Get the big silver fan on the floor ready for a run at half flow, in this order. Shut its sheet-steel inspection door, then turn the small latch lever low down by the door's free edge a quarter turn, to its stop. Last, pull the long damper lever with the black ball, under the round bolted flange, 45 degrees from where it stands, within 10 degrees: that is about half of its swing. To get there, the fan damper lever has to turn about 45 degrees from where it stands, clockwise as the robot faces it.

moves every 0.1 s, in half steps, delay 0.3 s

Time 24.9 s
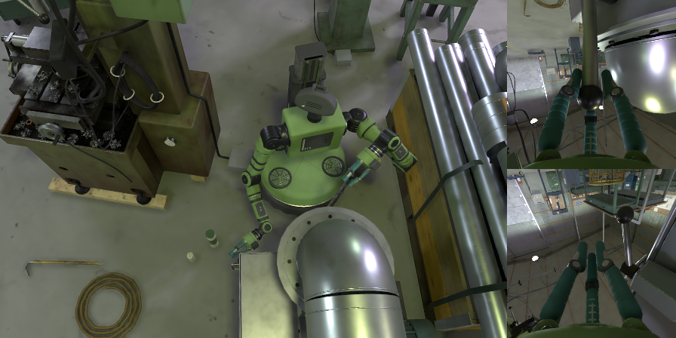C563 R458988372423495436555547431014e482960469 L584850410431543442572532438033e659885450

R495494538 L401492492501498451500
L399498493502500449500
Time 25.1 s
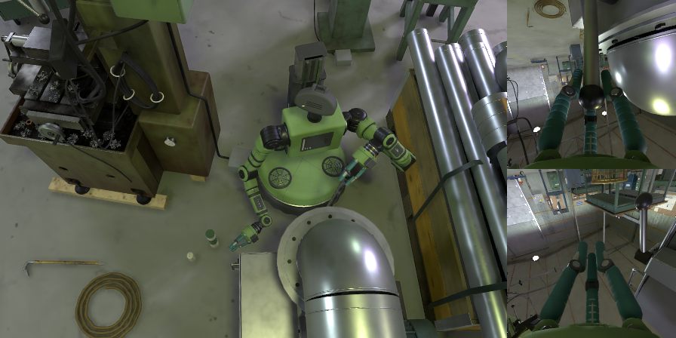C563 R458986381423495436555547431014e478960477 L579849410435550443574525438031e655878448

L399506493501500451500e386412504
L401512493499500451500e387412517
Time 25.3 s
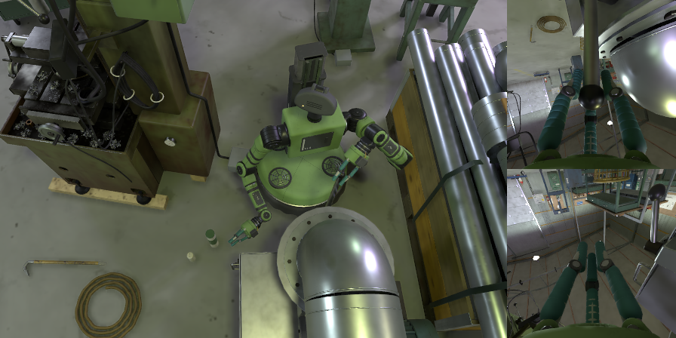C563 R457985387423495436555547431014e476960482 L572847410442558443577516438031e648870446

R500502500 L403520492499500451500e386422523
L407524493501500453500e386430529
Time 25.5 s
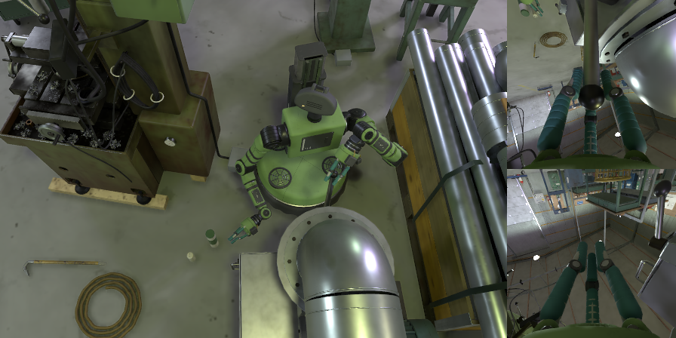C563 R457985389423495436555547431014e475959484 L565847410451566443579505438031e639862445

L419524494499500459500e400442532
L436522493499500469500e421454533
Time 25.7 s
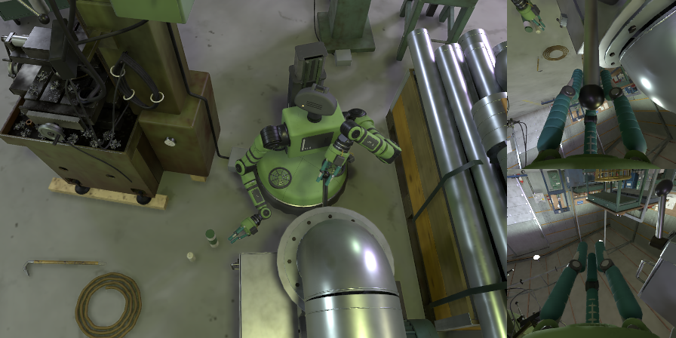C563 R457984389423495436555547431014e475959484 L558848410461573443578494438031e630855446

L458514494498500481500e449470525
L475508494
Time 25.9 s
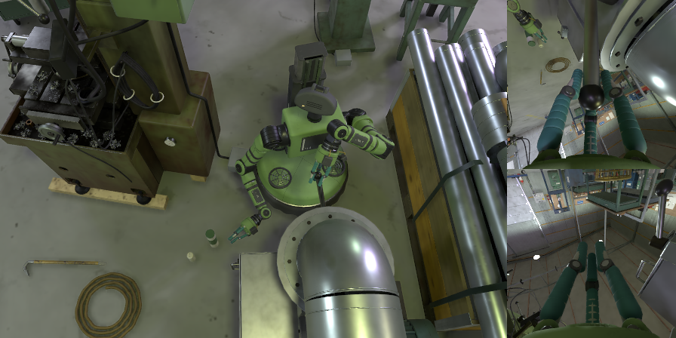C563 R457984389423495436555547430014e475959484 L551849410471577444577484438031e621849448

hold
hold
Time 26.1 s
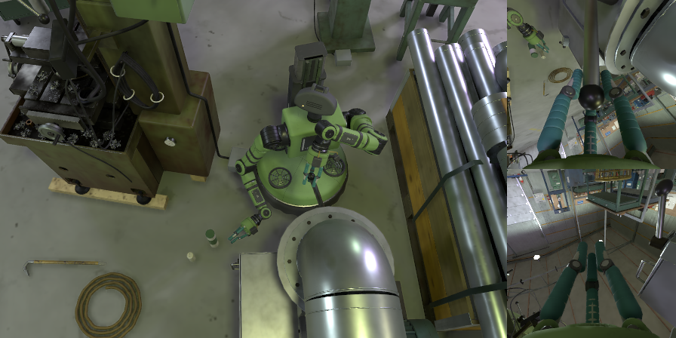C563 R457984389423495436555547430014e475959484 L546851409480580444575476438031e614845451

hold
hold
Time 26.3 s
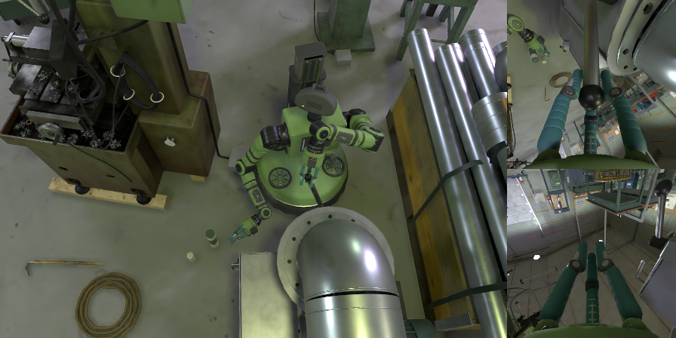C563 R457984389423495436555547430014e475959484 L544852409483581444574473438031e612843453

hold
R500504500
R500506500
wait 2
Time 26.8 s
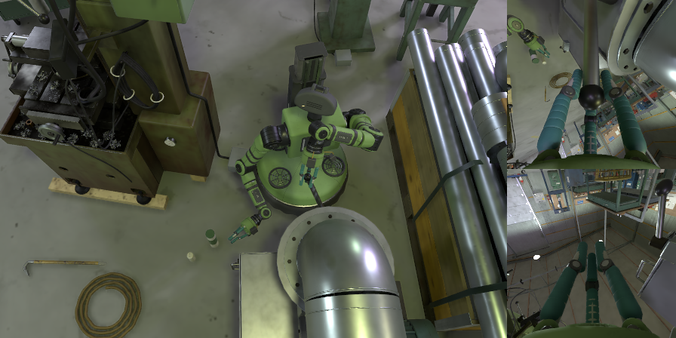C563 R457984389423495436555547430014e475959484 L543852409483581444574472438031e611843453

hold
R498502500500500500540 L495502495500500502540
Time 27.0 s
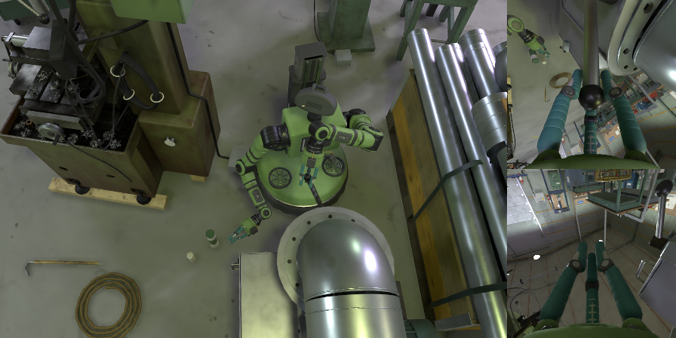C563 R457985389423495436555547430014e475959484 L543852409483581444574472438031e611843453

R498502500500500500540 L497502495500500502540
R498502500500500500540 L501492502500500500540
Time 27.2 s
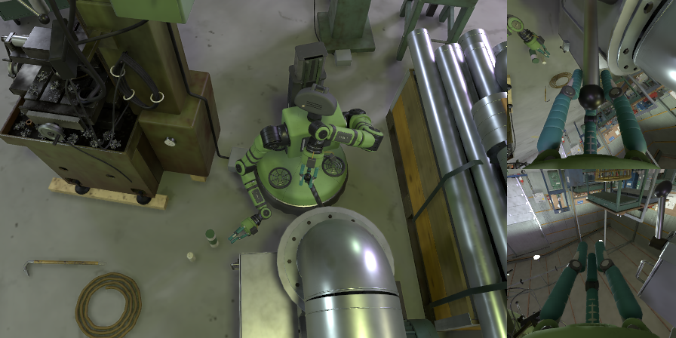C563 R457985389423495436555547430014e475960484 L543852409483581444574472438031e611843453

R500500500500500500540 L510474519500500500540
R500500500500500500540 L514448536500500500532e504462534
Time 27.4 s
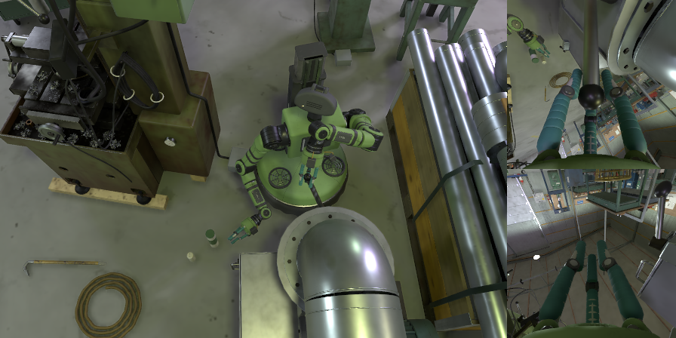C563 R457985389423495436555547430029e475960484 L543852409483581443574472438039e611843453

R500500500500500500531 L515428551e503450548
L519416560e499442559
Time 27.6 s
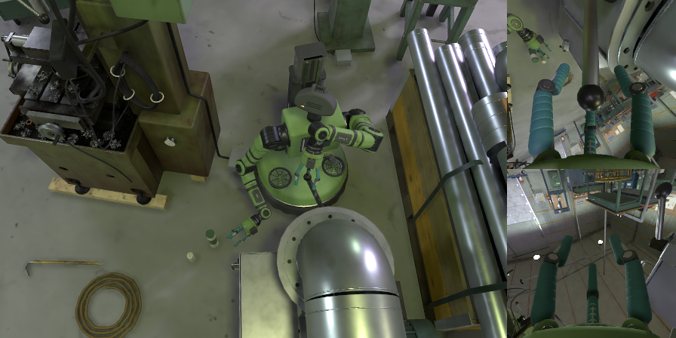C563 R457985389423495436555547430063e475960484 L543852409483581444574472438077e611843453

L519412562e495442567
L516424553e493452558
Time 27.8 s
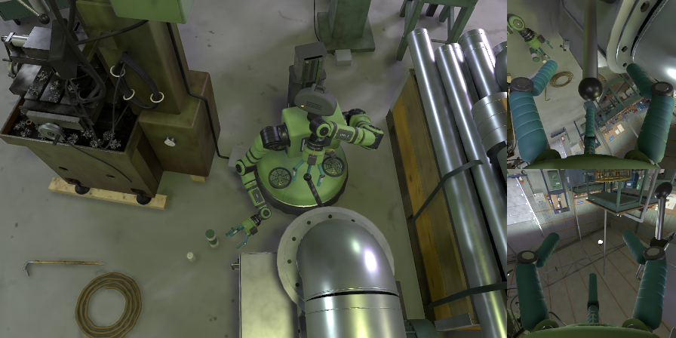C563 R457985389423495436555547430100e475959484 L544848412483581444574473438101e612841454

L513440542
L508464527
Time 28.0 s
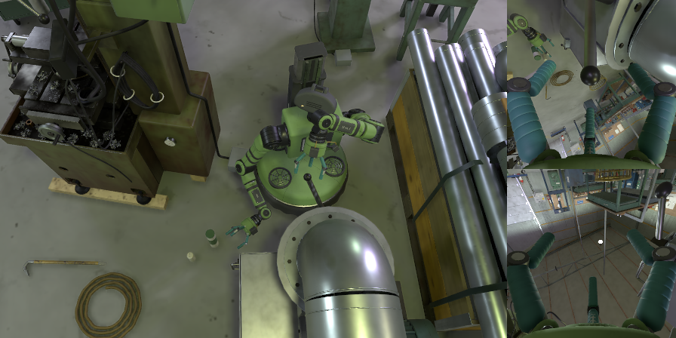C563 R457985389423495436555547430102e475959484 L546841417483581444574472438102e612837459

hold
hold
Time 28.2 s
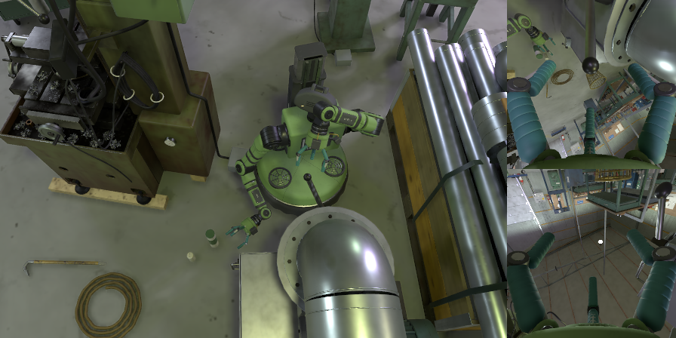C563 R457985389423495436555547430102e475959484 L547835421483581444574473438102e611832464

hold
hold
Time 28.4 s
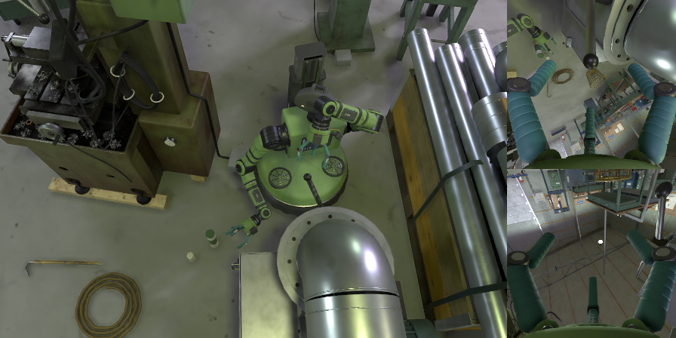C563 R457985389423495436555547430102e475959484 L548832423483581444574473438102e611830467

hold
L500500500
R500498500 L501498502
L501498504
hold
R500498500
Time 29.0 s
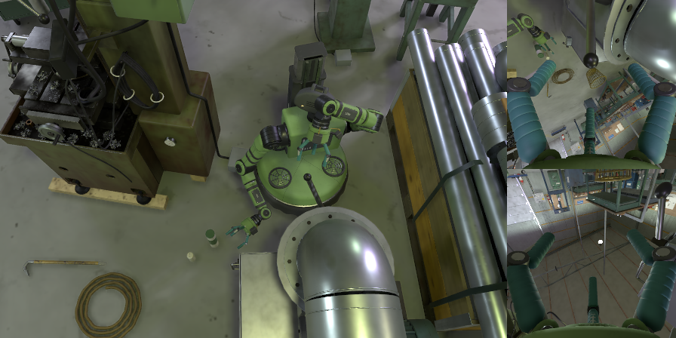C563 R457985389423495436555547430102e475959484 L548832423483581444574473438102e611830467

hold
hold
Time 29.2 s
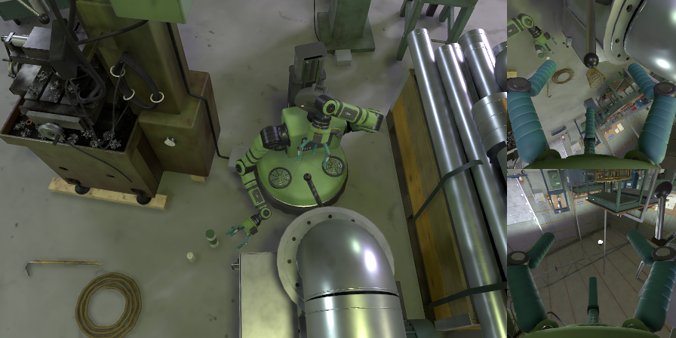C563 R457985389423495436555547430102e475959484 L548832424483581444574473438102e611830467

hold
hold
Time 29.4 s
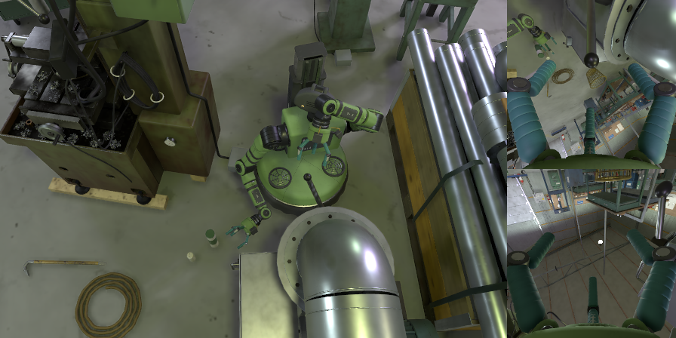C563 R457985389423495436555547430102e475959484 L548832424483581444574473438102e611830467

hold
hold
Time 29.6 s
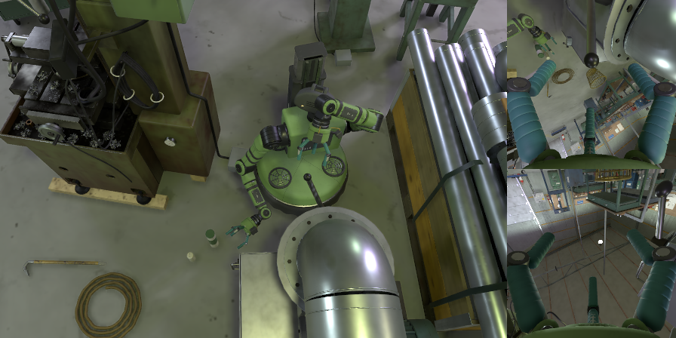C563 R457985389423495436555547430102e475959484 L548832424483581444574473438102e611830467

hold
hold
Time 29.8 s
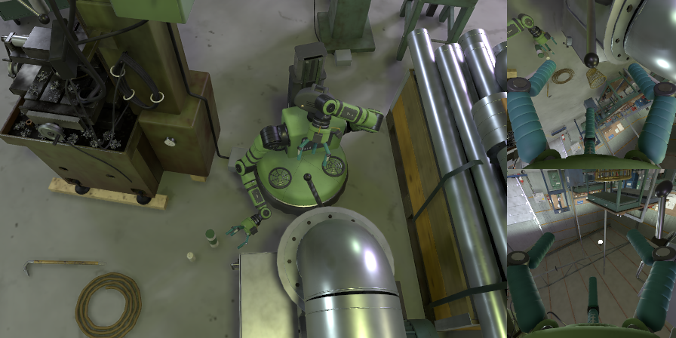C563 R457985389423495436555547430102e475959484 L548832424483581444574473438102e611830467

hold
hold
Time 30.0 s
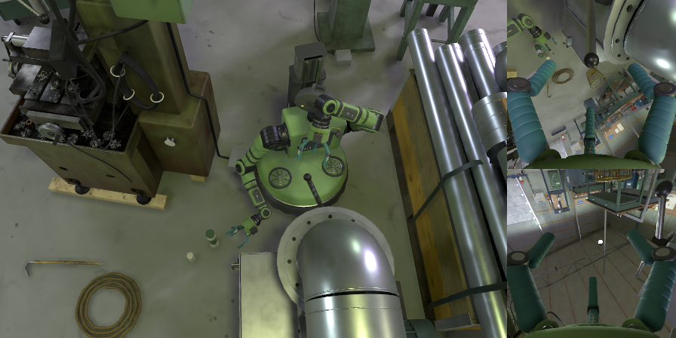C563 R457985389423495436555547430102e475959484 L548832424483581444574473438102e611830467

done
